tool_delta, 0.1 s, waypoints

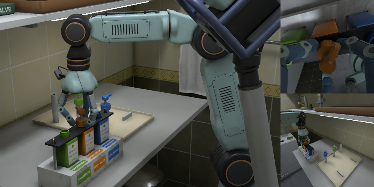R -161 425 1017, 0 100 1, 95 0 32, 33, tips 0 -24 145, 22 11 145, -21 12 145. Base. Camera 1428, 0 32 95, 100 0 0

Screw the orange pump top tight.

R500500501500500498501t500499500i499500500m498500500 B500500500
